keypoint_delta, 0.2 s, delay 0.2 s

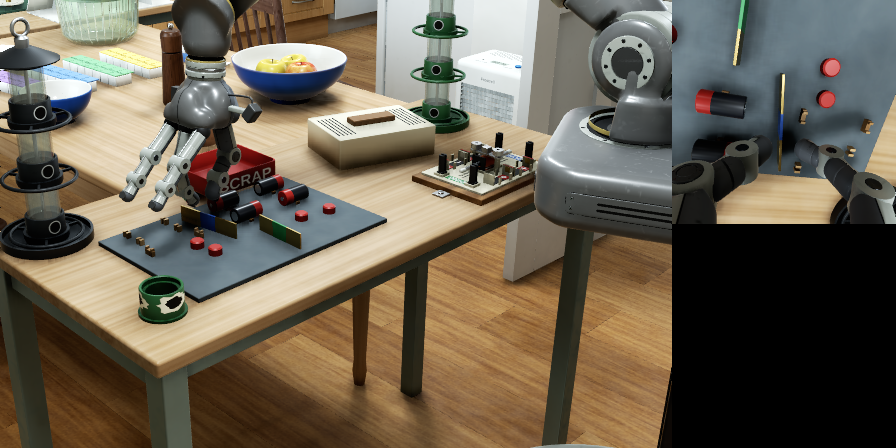R -203 571 1363, -6 99 -10, -59 -12 -80, 21, tips 0 -23 176, 30 125 157, 0 21 178, -30 125 157. Base. Camera 1403, 0 42 91, 100 -1 0

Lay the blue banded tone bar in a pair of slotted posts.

R499505500495499496501500503t500501500i500500500m500500500r500500501 B500500500
